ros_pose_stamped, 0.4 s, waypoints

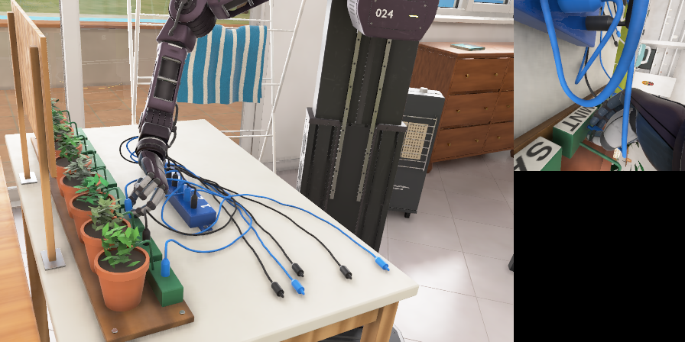R 357 -505 58, 59 -52 -62, 63 77 -4, 8, tips 13 28 105, 19 48 105, 6 50 105, -8 34 54, -18 33 49. Base. Camera 1209 -298 536, -92 3 -40, -1 100 9
pose: {position: {x: 0.3568, y: -0.5055, z: 0.0578}, orientation: {x: 0.294, y: 0.851, z: -0.165, w: 0.403}}
gripper: {position: 0.0080}
thumb: {thumb_x: 0.0134, thumb_y: 0.0282, thumb_z: 0.1045}
index: {index_x: 0.0194, index_y: 0.0476, index_z: 0.1050}
middle: {middle_x: 0.0057, middle_y: 0.0501, middle_z: 0.1054}
ring: {ring_x: -0.0079, ring_y: 0.0341, ring_z: 0.0542}
little: {little_x: -0.0178, little_y: 0.0333, little_z: 0.0487}
base: {forward: 0.0000, left: 0.0000, turn_left: 0.000}

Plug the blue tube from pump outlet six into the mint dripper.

pose: {position: {x: 0.3562, y: -0.5045, z: 0.0571}, orientation: {x: 0.328, y: 0.870, z: -0.153, w: 0.333}}
gripper: {position: 0.0046}
thumb: {thumb_x: 0.0131, thumb_y: 0.0309, thumb_z: 0.1038}
index: {index_x: 0.0197, index_y: 0.0481, index_z: 0.1052}
middle: {middle_x: 0.0056, middle_y: 0.0472, middle_z: 0.1047}
ring: {ring_x: -0.0079, ring_y: 0.0341, ring_z: 0.0543}
little: {little_x: -0.0176, little_y: 0.0333, little_z: 0.0488}
base: {forward: 0.0001, left: -0.0001, turn_left: 0.000}
